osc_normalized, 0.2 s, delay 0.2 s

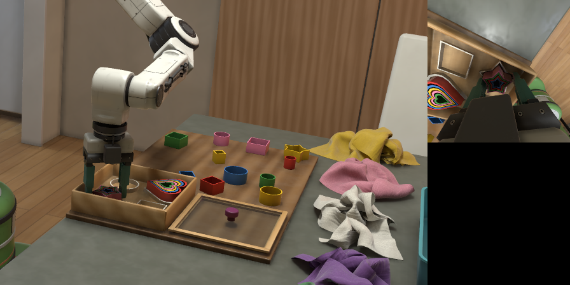R 654 -288 49, 0 0 -100, -71 -71 0, 61. Base. Camera 1384 -1466 643, -37 87 -32, 90 42 11

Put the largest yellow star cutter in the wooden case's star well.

[0.016, 0.045, 0.112, 0.000, 0.000, -0.014, -0.30, 0.000, 0.000, 0.000]
